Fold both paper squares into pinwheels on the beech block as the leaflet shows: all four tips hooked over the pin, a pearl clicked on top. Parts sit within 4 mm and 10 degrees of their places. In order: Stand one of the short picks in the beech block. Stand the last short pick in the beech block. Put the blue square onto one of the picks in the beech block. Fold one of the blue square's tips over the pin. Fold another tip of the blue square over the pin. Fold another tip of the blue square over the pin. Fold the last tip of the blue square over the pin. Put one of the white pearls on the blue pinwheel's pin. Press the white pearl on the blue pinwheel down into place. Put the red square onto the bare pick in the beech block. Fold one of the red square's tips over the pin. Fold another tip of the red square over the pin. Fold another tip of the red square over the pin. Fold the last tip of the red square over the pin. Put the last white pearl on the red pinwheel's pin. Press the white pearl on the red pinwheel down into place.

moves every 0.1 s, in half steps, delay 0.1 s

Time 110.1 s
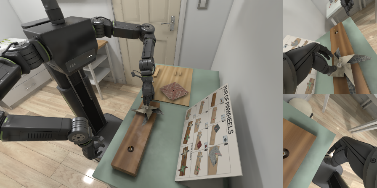C542 R443651320532580551458561432008t512525604i513553606m505537562r492534555l482533550e376561303 L498636382500600500498500600028t513481604i520440606m505440606r491466555l482467550e503573477

Lt540471488i502462493m500470502r499494527l500500514
Lt539455474i502449479m499447491r496460545l493482534
Lt518448464i501460478m498449483r494423527l486446530
Lt496458468i500479484m499464479r495424501l484436509
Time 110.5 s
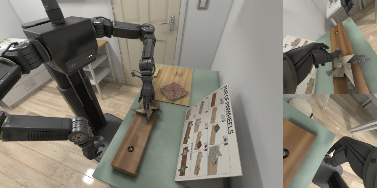C542 R443651320532580551458561432008t512525604i513553606m505537562r492534555l482533550e376561303 L498636382500600500498500600037t561438581i523388589m504389600r487429602l476448585e503573477

Lt487475481i500492492l490450488
Lt492492494m500493493r500484489l497478486
Lt494497500m500497497r500493493l500493493
L497508497492498500500r500495495l500497497
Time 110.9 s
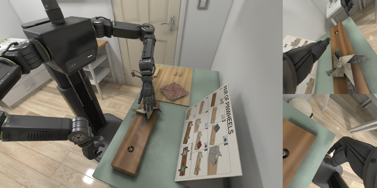C542 R443651320532580551458561432008t512525604i513553606m505537562r492534555l482533550e376561303 L498636382500600500498500600026t549414563i523380582m504372586r485382586l466398573e503573477

L493526487478498503500m500499499r500496496
L490540482468498503500t499499500
L489548478462498504500t500499499l500500499
L489550478460498505500t501500499l501500500
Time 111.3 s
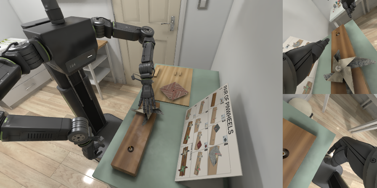C542 R443651320532580551458561432008t512525604i513553606m505537562r492534555l482533550e376561303 L496641379499599487497513599025t547413564i523380582m504372586r485378582l466397572e501578479

L489550478460498505500t500500499
L489550476460498503500t500500499
L487552476460498503500
L488550482466498503500
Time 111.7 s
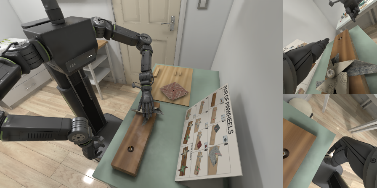C542 R443651320532580551458561432008t512525604i513553606m505537562r492534555l482533550e376561303 L494651373496592460495540592025t547413562i523380581m504371586r485378582l467396571e495594481

L494546491
L498538498
L498532500
L498528502
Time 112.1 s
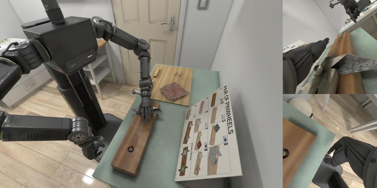C542 R443651320532580551458561432008t512525604i513553606m505537562r492534555l482533550e376561303 L494658371495588453494547588025t547413562i523380582m504371586r485378582l467396571e492599480

L498522500
L498518502
L498514502
L498510502
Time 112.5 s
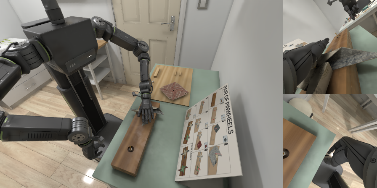C542 R443651320532580551458561432008t512525604i513553606m505537562r492534555l482533550e376561303 L494663371495588453494547588025t547413562i523380582m504371586r485378582l467396571e491601478

L500508500
L500510502
L500512502
L498514502
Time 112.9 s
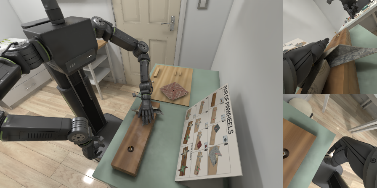C542 R443651320532580551458561432008t512525604i513553606m505537562r492534555l482533550e376561303 L494664371496588453494547588025t547413562i523380582m504371586r485378582l467396571e491601478

L498516502
L500520502
L501526504
L501526504
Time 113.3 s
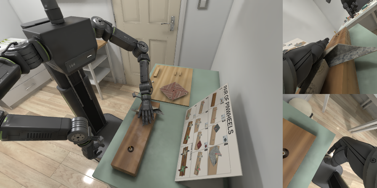C542 R443650320532580551458561432008t512525604i513553606m505537562r492534555l482533550e376561303 L494665371496588453494546588025t547413562i523380581m504371586r485378582l467396571e491601477

L501528504
hold
hold
hold
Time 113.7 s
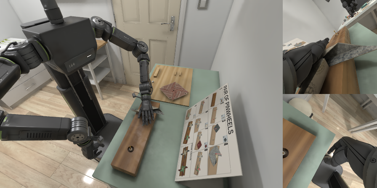C542 R443650320532580551458561432008t512525604i513553606m505537562r492534555l482533550e376561303 L494665371498589455495545589025t547413562i523380581m504371586r485378582l467396571e491601476

L498518502
L498508502
L496496501
L496484501
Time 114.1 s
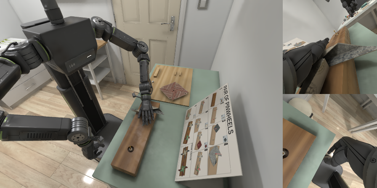C542 R443651320532580551458561432008t512525604i513553606m505537562r492534555l482533550e376561303 L494665371497589455494545589025t547413562i523380581m504371586r485378582l467396571e490602477

L496468501
L497454503
L501440512508502500500
L504432520522504497500
